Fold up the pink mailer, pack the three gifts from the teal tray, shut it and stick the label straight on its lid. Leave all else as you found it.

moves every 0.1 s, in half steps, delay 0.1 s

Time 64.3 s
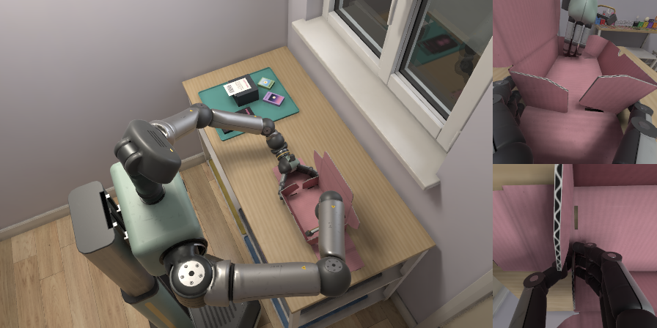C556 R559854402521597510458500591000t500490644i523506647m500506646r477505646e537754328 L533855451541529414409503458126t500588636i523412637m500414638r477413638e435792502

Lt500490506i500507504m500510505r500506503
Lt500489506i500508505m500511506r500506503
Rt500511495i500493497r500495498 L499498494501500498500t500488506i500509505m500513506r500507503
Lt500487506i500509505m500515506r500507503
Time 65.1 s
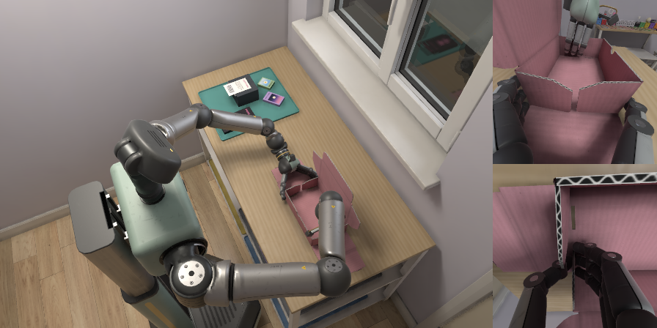C556 R559854402520597510458500591000t500490644i523506647m500506646r477504646e537754328 L533855451542529414410502457126t500583639i523418641m500419641r477419641e435792502

Li500508503m500516506
Lm500517506r500505502
Li500507503
R496502502 L495498496m500518506
R494502511 L492498504m500518507
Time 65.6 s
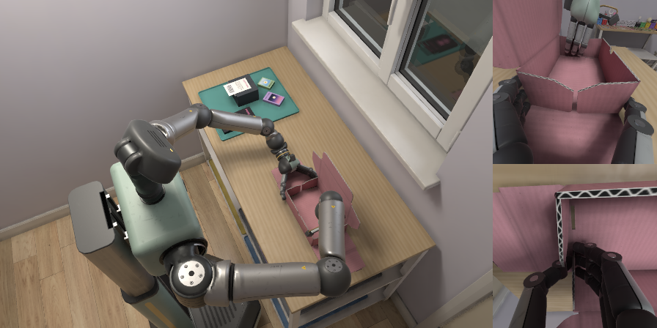C556 R559854402520597510458500591000t500490644i523506647m500506646r477504646e537754328 L533855451542529414410502457126t500583640i523419641m500420642r477421642e434792502

R490502520 L489498514m500519507r500504502
R488502526 L487498520
R489502524t500508497i500495498m500496498r500497499 L488498519r500505502
Rt500502499i500498499m500499499r500499499 Lt500488505
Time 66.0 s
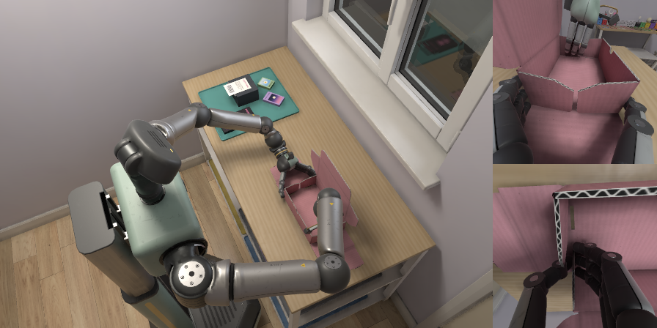C556 R557854405520597510458500591000t500490644i523506647m500506646r477504646e537755331 L531855454542529414410502456126t500583640i523419641m500421643r477421642e433792503

R496502505t500499500i500501500m500501500r500501500 L496498499
hold
Ri500501500m500502500r500502500
Rt500500499i500502500
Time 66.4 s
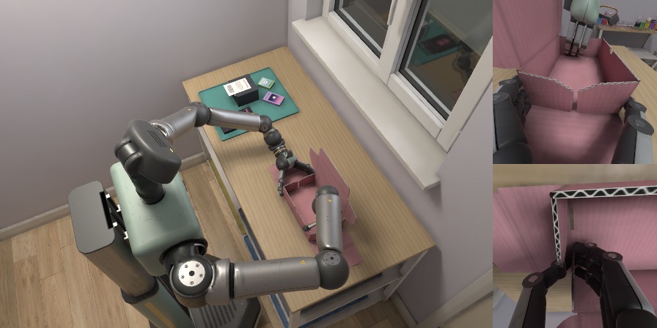C556 R557855407520597510458500591002t500488645i523506646m500507646r477505646e537755333 L531855456542529414410502456126t500583640i523419641m500421643r477422642e433791503

Rt500497499i500505500m500504500r500504500
Rt500493500i500512501m500508501r500510501
Rt500489500i500514500m500510501r500512501
Rt500490501i500516501 Lt500485507i500509505m500522508r500507504
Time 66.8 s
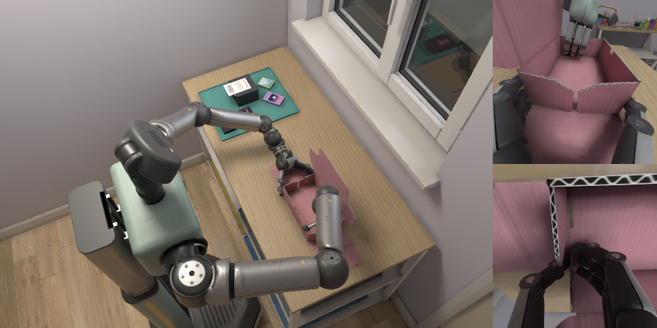C556 R557855408520597510458500591011t500484644i523511646m500512646r477511646e537755333 L531855455542529414410502457126t500583639i523420642m500421643r477422642e433791503

Rt500495500i500514501
Rt500501500i500511501
R498490496t500499500i500511501m500504500r500504500 Lt500483508i500509504m500522507r500507503
R499450494502500501500t500496500i500512500m500507500r500507500
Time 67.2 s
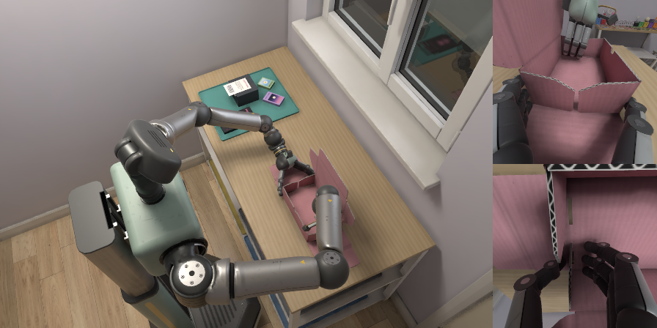C556 R557854407520597510458500591023t500478645i523526646m500519647r477519647e537755333 L531855455541529414410502457126t500585639i523421644m500423645r477424644e434791503

R501416488506500505500t500492500i500507500m500510500r500510500e505454471
R504420465517500513500t500491500i500502500m500510500r500510500 Lt500483508i500507503m500520506r500505502
R510444435530498523500 Lt500484507i500506502m500518505r500504501
R517470409541496532500 Li500505502m500517505r500503501
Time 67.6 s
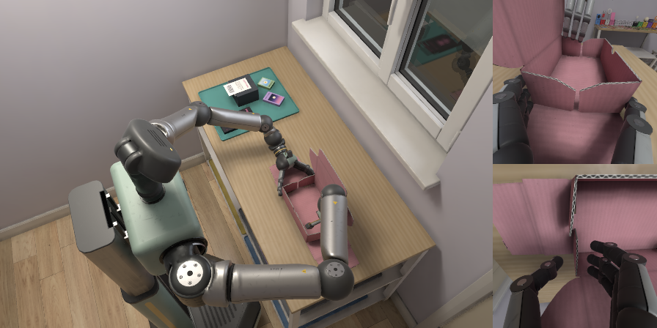C556 R558838401511597522458484589042t500470645i523532646m500529647r477529647e537748315 L530855455541529414409503458126t500586639i523422644m500424645r477424645e434791503

R519490396549494538500i500499500m500501500 Lt500485507i500504502m500515505r500502501
R525508396555494540500
R528522398557496541500 Li500504502
R532538406555496540500e468542453 Lm500515505
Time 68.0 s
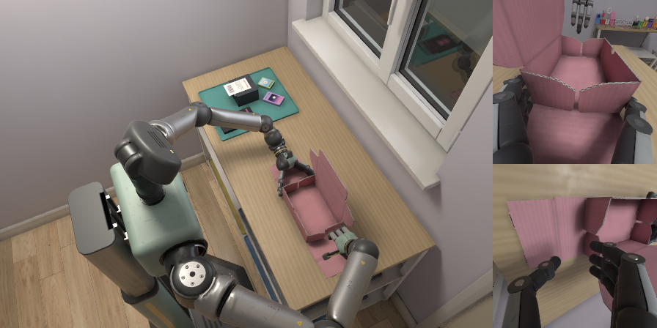C556 R562838382487584553464446576045t500468645i523531646m500530647r477531647e529754289 L531855455541529414409503458126t500585639i523421644m500423645r477423644e434791503

R535546416550496536500 Lt500481508i500507502m500520506r500505502
R523532444533498523500 Lm500521506r500506502
R505512481514498508500 Lt500479509i500508503m500523507r500507503
R494498501
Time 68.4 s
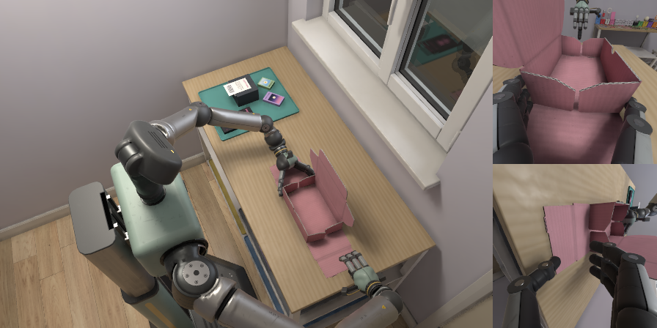C556 R568845367469560574477420555045t500468645i523531646m500530647r477531647e526762284 L531855455541530414409503458126t500585639i523422643m500423645r477424645e434791503

Lt500481508i500507503m500522506r500506502
Lt500482508i500506503m500520506r500505502
Lt500480508i500507503m500522506r500506502
Lt500482508i500506503m500520506r500505502
R499498502 L499498502t500483508m500519506r500504502
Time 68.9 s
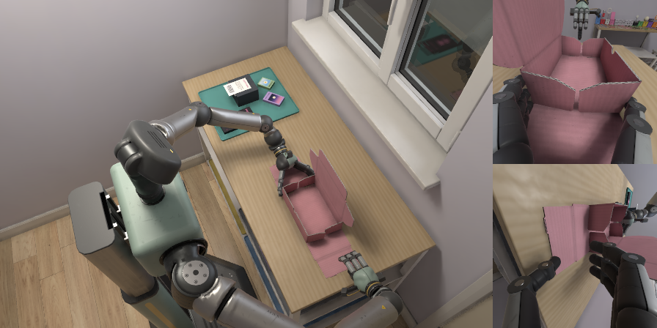C556 R568845368469559574477420555045t500468645i523531646m500530647r477531647e526763285 L531855455541529414409503458126t500585639i523422644m500423645r477424645e434791503

Li500505502m500518505r500504501
Lt500482508m500519506
Lm500518506
Lt500484507i500504501m500516505r500502501
R494502498500502500500 Lt500485507i500503501m500514505r500501501
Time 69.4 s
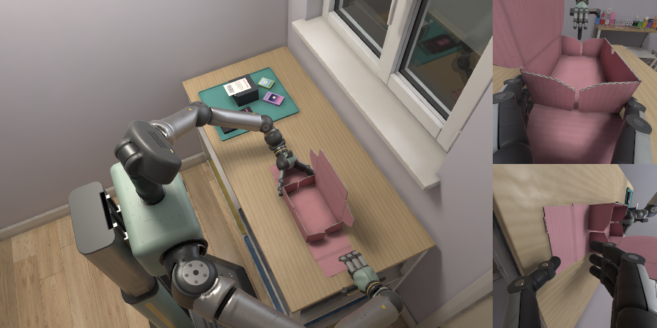C556 R568845368469560574477420555045t500468645i523531646m500530647r477531647e526763285 L531855455541529414409503458126t500585639i523421644m500423645r477424644e434791503

R483518492500504500500 Lt500486507i500502501m500513505
R477530490500506500500 Lt500484507i500503502m500516505r500503501
R482528497 Lt500479509i500507503m500522507r500506502
R491520508 Lt500480508i500507503
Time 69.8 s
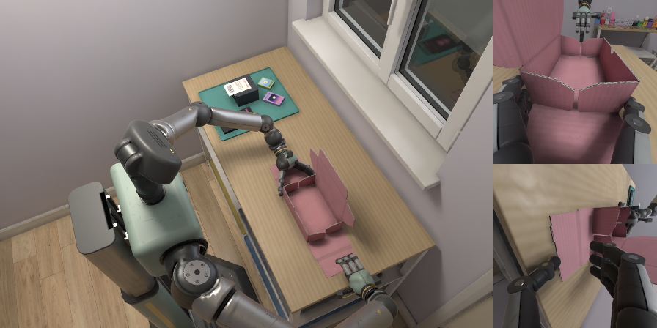C556 R565850366471560575479420556045t500468645i523531646m500530647r477531647e524765282 L531855455541530414409503458126t500584640i523420643m500422644r477423644e434791503

R493512515
R492506514
R492504514t500497501
R493498512t500496501
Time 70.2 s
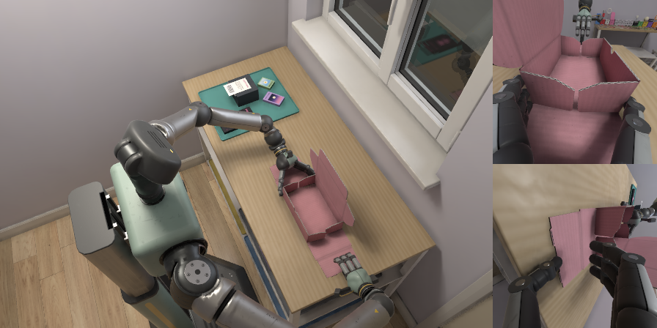C556 R564852369472560575478420556042t500471644i523531646m500530647r477531647e524766283 L531855455541529414409503458126t500584640i523420643m500422645r477423644e434791503

R491488511t500495501
R493478509t500495501
R494470508 Li500507503m500523507
R494464511
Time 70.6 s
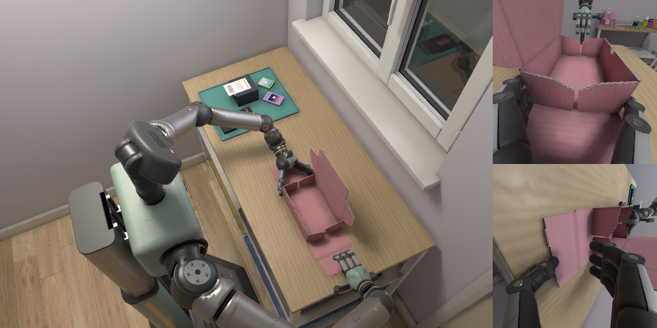C556 R564849370472560575479420556048t500465645i523531646m500530647r477531647e524766282 L531855456541529414409503458126t500584640i523420643m500422645r477423644e434791503

R489458517t500502500
R488456526t500504500
R484462533t500506500
R481472541t500507500 Lm500524507
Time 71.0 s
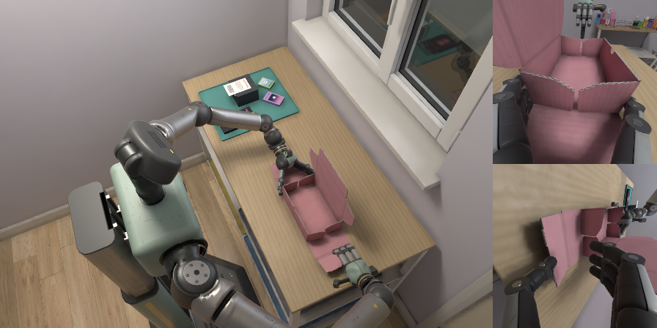C556 R563841373472561574478420557051t500462645i523531646m500530647r477531647e523763280 L530855456541530414409502458126t500584640i523420643m500422645r477423644e434790503

R478494548t500509499
R474510556t500509499
R471518564 L504500485500502497500t500479509i500508503m500526507r500507503
R478516548i500498500m500497500r500497500 L504502485
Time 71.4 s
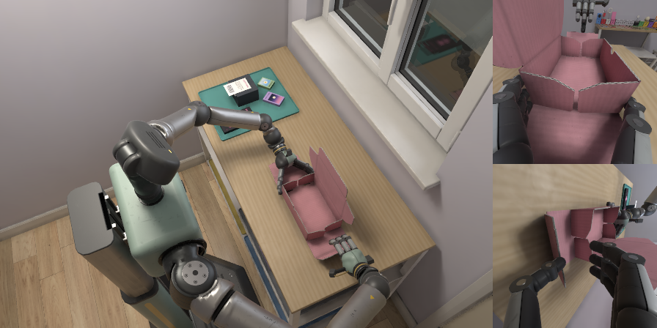C556 R559837382472561574478421557032t500481640i523531646m500530647r477531647e524762281 L530854457541530414410503457126t500584640i523420643m500422645r477423644e434790503

R492506507500500500500t500491505i500494500m500494500r500493500
R508504463497500500500t500492506i500491500m500490500r500490500
R521516430494500498500t500494505i500490500m500495500r500494500e494484488 Li500506503m500523507r500505502
R527534412494500498500i500496501m500495500r500494500e497488490
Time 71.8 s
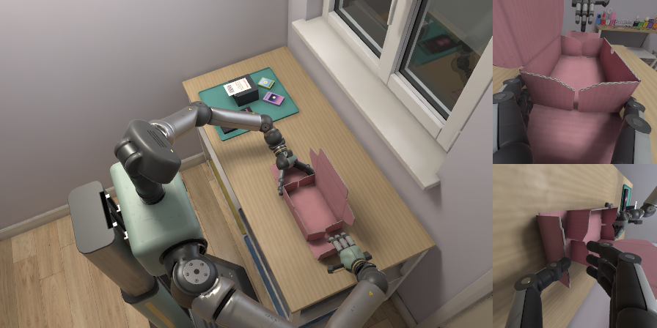C556 R561839379472562573477422558020t500485641i523524646m500523647r477523647e524762281 L531855456541529414410502457126t500585640i523421643m500423645r477424645e434791503

R529550411t500494504i500496500m500496500 Lt500480508i500505502m500522506r500504501
R525556426t500498502i500500499m500498500
R515552454t500505499i500498499m500497499r500497499 Lt500482508m500520506r500503501
R505540481t500499500i500498500m500499500r500499500 Lt500480508i500506502m500521506
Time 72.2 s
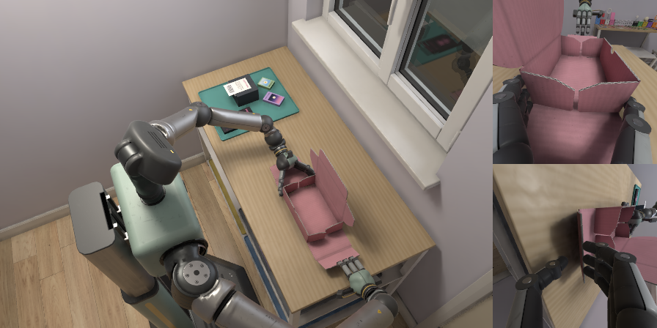C556 R566849364472563572477422559022t500480645i523521646m500520647r477520647e524763281 L531855455541529414409503458126t500584640i523421643m500423645r477423644e434791503

R499520494498500499500 Lt500478509i500507503m500524507r500505502
Rt500497501 Lt500479509m500523507
Lt500479508
Lt500480508r500504502
R494496511t500496500i500503500m500503500r500503500
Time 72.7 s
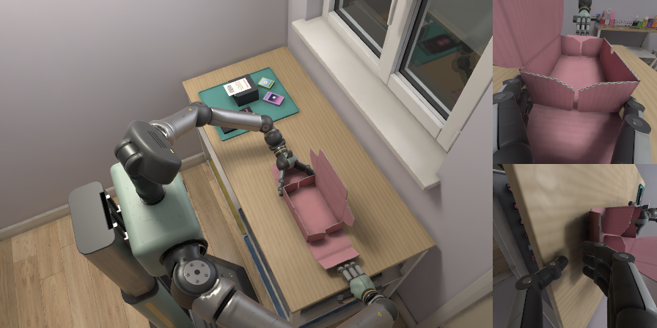C556 R567853363472564572477423559022t500480645i523519646m500519647r477519647e524765282 L531855455541529414409503458126t500584640i523421643m500422645r477423644e434791503

R484496533502500501500t500493500i500507500m500506500r500507500
R474496553506500502500t500490500i500510500m500509500r500510500
R471496561508500503500t500490500i500510500m500509500r500509500
R467498563508500503500t500490500i500509500
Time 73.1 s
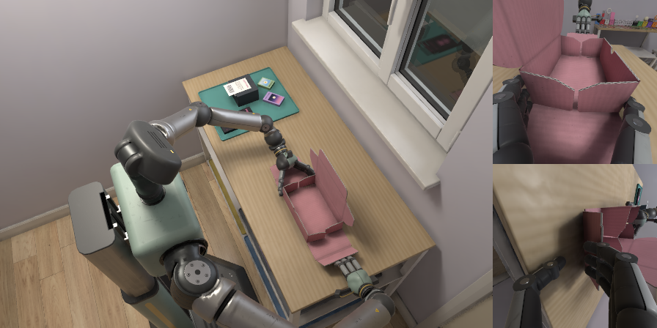C556 R564852369472562573478422558031t500476645i523524646m500524647r477524647e524766283 L531855455541529414409503458126t500584640i523420643m500422645r477423645e434791503

R466500560508500503500t500491501i500506500
R468500554509500502500t500491501r500502500
R471500544506500502500t500491501r500502500
R477498533503500502500t500491501i500500501m500502500 Lt500488506i500504502m500513505r500502501
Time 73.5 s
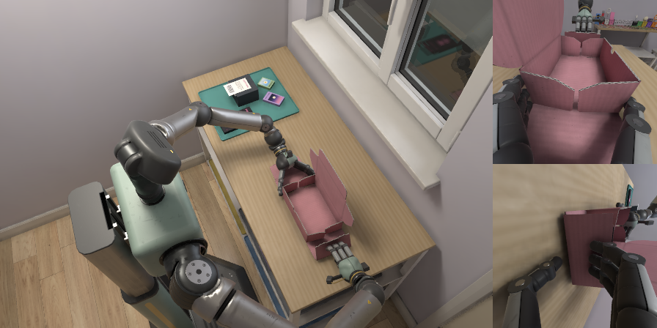C556 R558851382471557577479418553042t500470644i523532646m500529646r477529646e524771284 L531855456541529413409503458126t500584640i523420643m500422645r477423645e434791503

R484492521i500498500r500503500 Lt500498501i500501500m500502501r500501500
R490484513497498498500t500493501m500501500 Lt500501500i500499500m500499500r500499500
R490478513492498497500t500500501i500499500m500499500r500499500 Lt500500499i500499499r500499499
R491472515488500496500t500508500i500498500m500497500r500497500e512472507 Lt500499500m500500499r500499499
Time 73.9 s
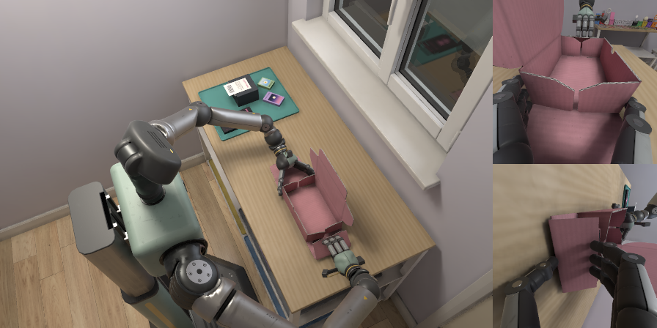C556 R555849385471557576479418554050t500463645i523532647m500531646r477530646e524770284 L531855456541529413409503458126t500587639i523419643m500421644r477422644e434791503

R488468521481500493500t500511499e516466512 Lt500498501i500500499m500500499r500499499
R486466527476498492500r500497500 Lt500501499i500498498m500498497r500496497
R484468533475498490500 Li500497498m500495496r500493496
R482472539475500490500t500507499i500499500m500498500r500498500 Lt500498501i500498498m500495496r500492495
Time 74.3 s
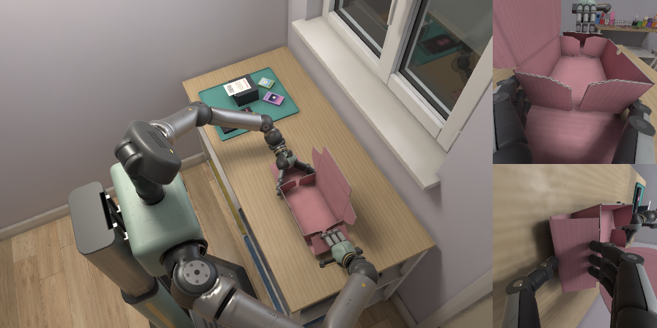C556 R554843390474571566475429566044t500467645i523530647m500528646r477528646e527762287 L530855456541529413409503458126t500592635i523414639m500417641r477419642e434790503

R480478545475500490500t500506499i500498500m500498500r500498500 Lt500496502m500496497r500496497
R476484550475498490500r500498500 Li500504502m500499500r500501501
R476494554479498491500t500502500i500499500r500499500 Lt500493504i500508505m500504502r500504503
R479502550480500490500t500502500i500499500m500499500r500498500 Lt500489507i500512507m500507504r500507504
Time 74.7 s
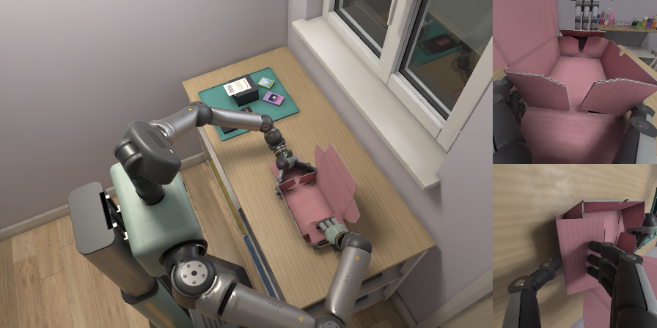C556 R550839398479582553470443577038t500471644i523529647m500527646r477527646e531759295 L531855456541529413409503458126t500592634i523409636m500412638r477414639e434790503

R484506533472502484500t500501500r500499500 Lt500483509i500515508m500510505r500510504
R488512516471502475500 Li500513506r500508503
R491520505477502464500t500500501i500501500m500501500r500501500 Lt500489506i500508504m500506503r500505502
R492528497487502457500i500499500m500499500r500500501 Lt500495503i500505503m500503502r500503502
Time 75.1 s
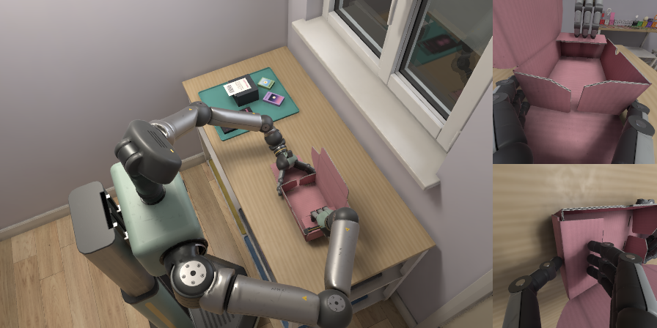C556 R547841405490592537465462586037t500471644i523528647m500526646r477526646e535756309 L531855456541529414409503458126t500585638i523416640m500418641r477420642e434791503

R493526492501502453500t500503500i500497500m500498500r500498500 Lt500498501i500503502m500502501r500502501
R493524487511502453500t500504499e492518468 Lt500501500i500501501m500499500r500500501
R494522485516500457500t500505499i500496499m500497499r500497499 Lt500502499i500501500m500499499r500499499
R497518485515498461500t500504499i500496499m500497499r500497499 Lt500502499i500501500m500499499
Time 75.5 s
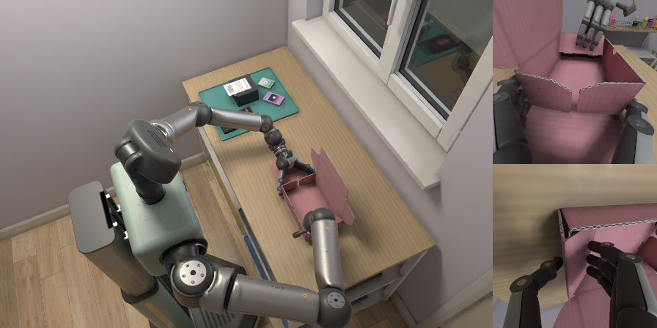C556 R547847404522591535457477587035t500473644i523528647m500525646r477525647e535758308 L531855456541529414409503458126t500585638i523416640m500418641r477420643e434791503

R498514486514498468500t500504500i500496500 Lt500502499i500501500m500499499r500499499
R500510487511498476500t500504499i500495500m500497500r500497500 Li500501500r500498499
R503508487t500504499i500495500m500497500r500497500 Li500502501
R505504491t500505499i500494499m500497500r500496500 Lt500498501i500500501
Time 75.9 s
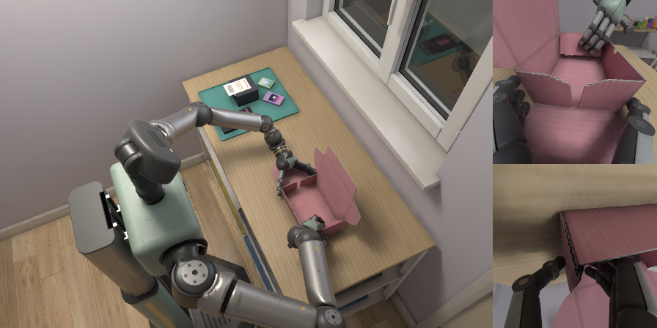C556 R547849402542579544451479585028t500477644i523526646m500522646r477522646e532764299 L531855455541529414409503458126t500589637i523415639m500416640r477419642e434791503

R503502492501500498500t500505499i500493499m500497500 Lm500499500r500497498
Rt500506499i500492499m500496500r500496500 Lt500499501i500498499m500498499r500496498
Rt500507498i500491498m500495499r500496499 Li500499499r500496498
Rt500508498i500490498m500495499r500496499
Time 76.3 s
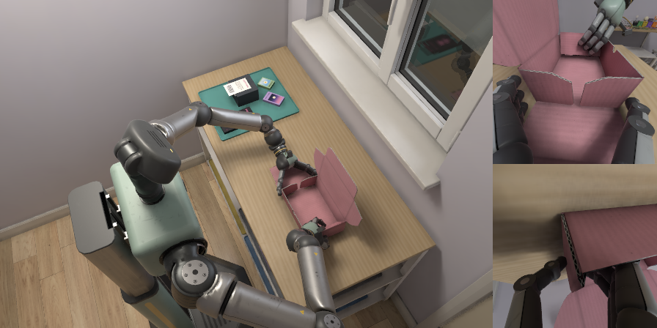C556 R547850401544578545451479584023t500479643i523525647m500520646r477518646e531765296 L531855456541529414409503458126t500588637i523415640m500415640r477417640e434791503

Rt500509498i500489498m500494499r500497499
Rt500509497m500494498r500497499
Rt500510496i500489497m500493498r500497499
Rt500511496i500488497m500492498r500497499
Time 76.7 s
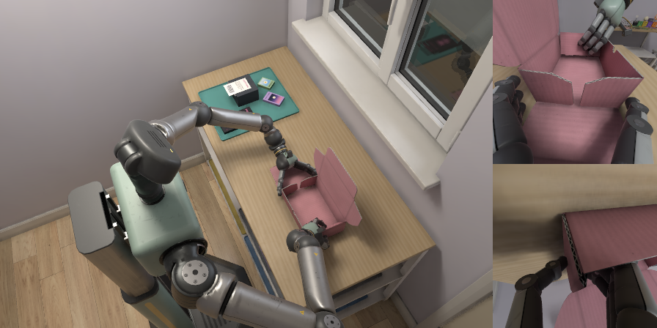C556 R548850401543578545451479584020t500481643i523524647m500518646r477514645e531765296 L531855455541529414409503458126t500588638i523414639m500414639r477414639e434791503

Rt500512496r500497500
Rt500512496i500488497
Rt500513495i500488497m500492497r500496499
Rt500514495i500487497m500491497
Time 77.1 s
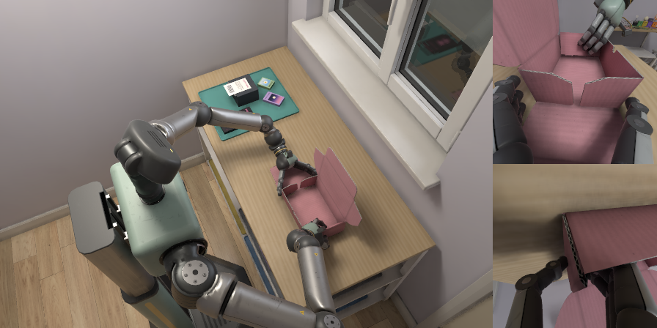C556 R548850401543578545451479584018t500482643i523522647m500517646r477513645e531765296 L531855455541529414409503458126t500588638i523414639m500414639r477414639e434791503

Rt500515494i500487496r500495498 Lt500502498i500498498m500498498r500497498
Rt500516494i500487496m500490497 L497498500t500505496i500494496m500494496r500494496
L492492514t500502499i500498499m500498499r500498499
Rt500517493i500486496m500489496r500494498 L482482537
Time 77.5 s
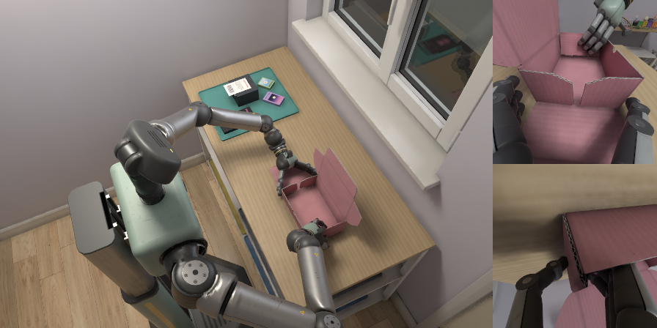C556 R548850401543578545451479584017t500483643i523521647m500517646r477512645e531765296 L530855456541529414409503458126t500590636i523411637m500411637r477411637e434790503

Rt500513495i500488497m500491497r500496499 L472470559t500495503i500504502m500503502r500505503
Rt500511496i500489497m500492497 L463458575501500498500t500492505i500507504m500506504r500508505
L462450572506506489500t500489506i500509506m500509506r500510506
L465452552514516475500t500488507i500510507m500511507r500512507
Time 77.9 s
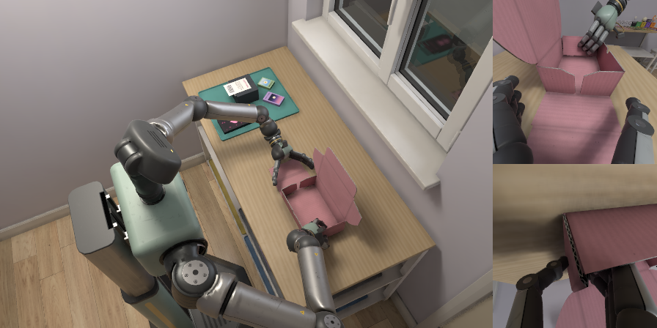C556 R548850401543578545451479584016t500483643i523521647m500516646r477512645e531765296 L524848470541530414409505458126t500586638i523415639m500414639r477416640e428783509

L473454532524524463500t500489505i500510506m500512506r500511505
L477456517530528455500t500491504i500511504m500512504r500511503
L480456510532530449500t500493502i500511502m500511502r500510501
L479456507534532446500i500511501m500510501r500510501
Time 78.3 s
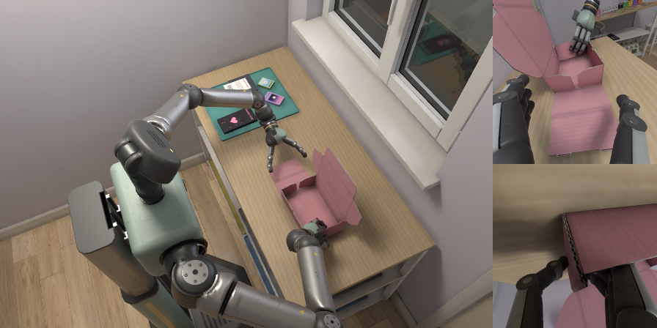C556 R548850401543578545451479584016t500482643i523521647m500516646r477512645e531765296 L519839476536533413409533475126t500576644i523425646m500426646r477428646e427774513

L482458504534532446500t500496500i500510500m500509500r500510500
L486456499534532446500t500495500i500510500m500510500r500510500e491444515
L496454482534534446500t500492500i500510500m500511500r500511500
L511452456536532447500t500490500i500511500m500511500r500511500
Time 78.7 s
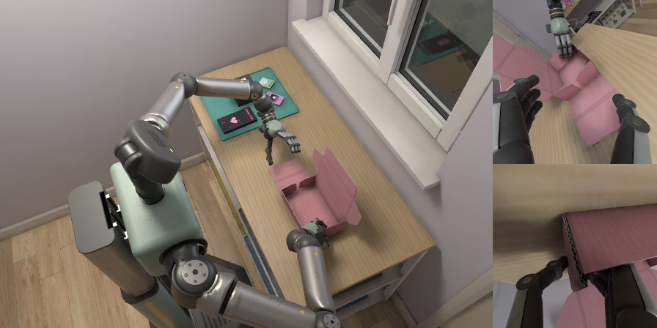C556 R548850401544578545451479584016t500482643i523521647m500516646r477512645e531765296 L516830478531542415429570509113t500570645i523439647m500439647r477440647e423763517

L527452432536532447500t500490500i500512500m500511500r500512500
L538450418533532447500t500490500i500512500m500511500r500512500
L543456415529528452500t500491500i500511500m500512500r500512500
L542468416523520464500t500490500i500511500m500512500r500512500
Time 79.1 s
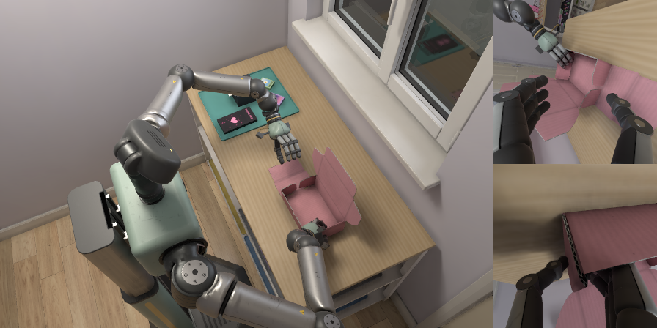C556 R548850401544578545451479584016t500482643i523520647m500516646r477512645e531765297 L521820465529552420468584543090t500559645i523452647m500452647r477454647e424756518

L537484423513512480500t500490500i500512500m500512500r500512500
L535498428505506491500t500489500i500512500m500512500r500512500
L535506431t500489500i500512500m500512500r500512500e550508481
L536508434t500489500i500512500m500512500r500512500
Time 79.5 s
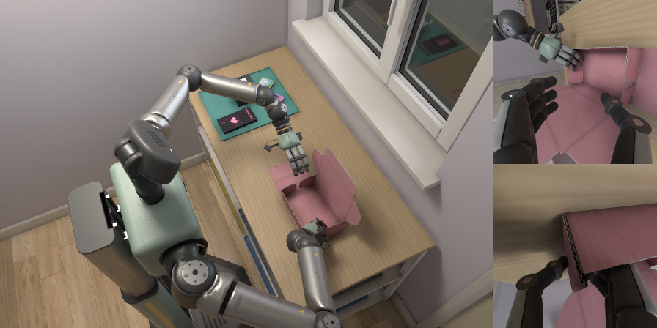C556 R548850401544578545451479584016t500482643i523520647m500516646r477512645e531765297 L530817448530556423489582555066t500549646i523465647m500466647r477467647e433756516

L534506433t500490500i500512500m500512500r500512500
L533508434t500490500i500511500m500507500r500505500
L534508433t500489500i500506500m500506500r500505500
L534508433t500488500i500504500m500504500
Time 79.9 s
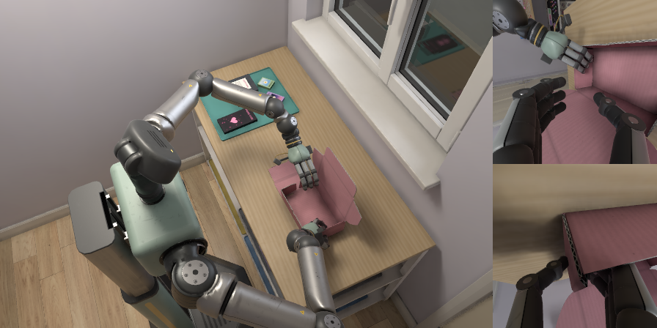C556 R548850401544578545451479584016t500482643i523520647m500516646r477512645e531765297 L538819434530556423489583555042t500538646i523479647m500479647r477480647e444758511

L538510428t500487500
L543514422t500487499
L544518413t500494498i500503499m500503499r500503499e570514445
L548522408t500498500i500501500m500501500r500501500
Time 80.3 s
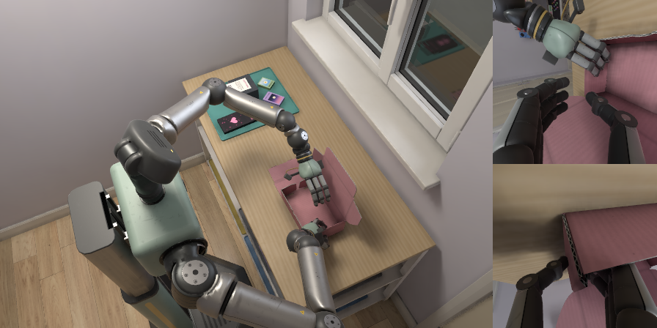C556 R548850401544578545451479584016t500483643i523520647m500516646r477512645e531765297 L547821418530556423489583555025t500525646i523483647m500482647r477482647e456762503

L550524410t500497500
L545528416t500496499i500501499m500502499r500501499
Rt500512496r500495498 L533532434t500490496i500504498m500505498r500505498
L517540465t500498500i500499500m500499500r500499500
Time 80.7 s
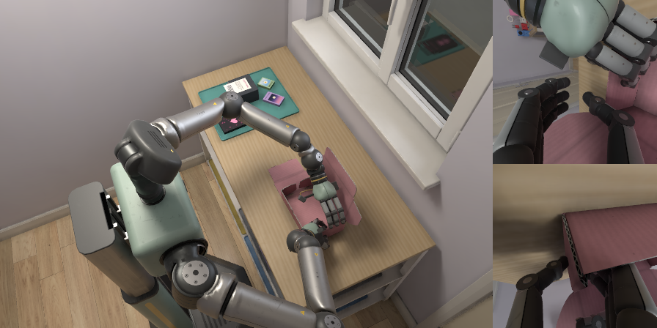C556 R548850401543578545451479584016t500483643i523520647m500516646r477512645e531765297 L558828398530556423489583555019t500521645i523484647m500484647r477484646e470767488

L504542488r500498501
L499534502
L496524505
L496520505
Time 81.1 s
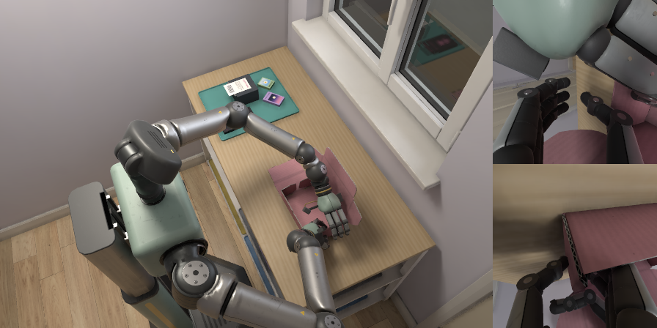C556 R548850400544578545451479584016t500483644i523520647m500516646r477512645e531765296 L561836394530556423489583555016t500517644i523483646m500483646r477483646e473772482

L496524505t500503501
R499500502t500513495i500489496m500492497r500495498 Lt500506502
Rt500516494i500488496m500491497r500494497 L496520502t500509503
Rt500518493i500487496m500490497r500492497 Lt500512503
